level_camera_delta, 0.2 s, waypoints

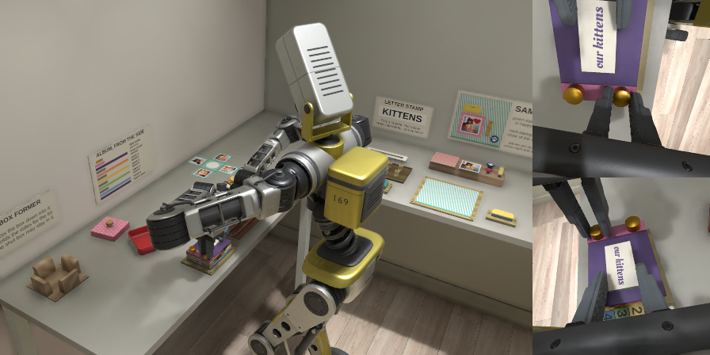R -135 948 1251, -41 57 -71, -86 0 50, 34. L -156 945 1163, 1 100 -1, 77 -1 -64, 20. Base. Camera 1007, 1 50 86, 100 -3 0

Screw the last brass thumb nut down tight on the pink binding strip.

R500500500500500500496 L500500500500551500495 B500500500
